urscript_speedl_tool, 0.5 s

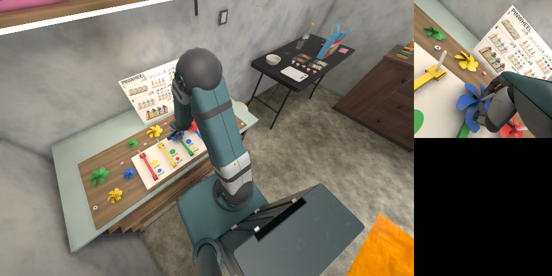R -185 699 489, 0 100 0, -57 0 82, 5, tips 18 32 107, 18 60 108, 7 45 62. Base. Camera 752, 0 84 55, 100 0 0

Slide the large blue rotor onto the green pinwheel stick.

speedl(in_tool([0.000, 0.000, -0.023, 0.00, 0.00, 0.00]), a=5)
rq_move(223)
set_thumb([0.000, -0.006, -0.002])
set_index([0.000, 0.007, 0.000])
set_middle([0.000, 0.000, 0.000])
set_base([0.000, 0.000, 0.000])
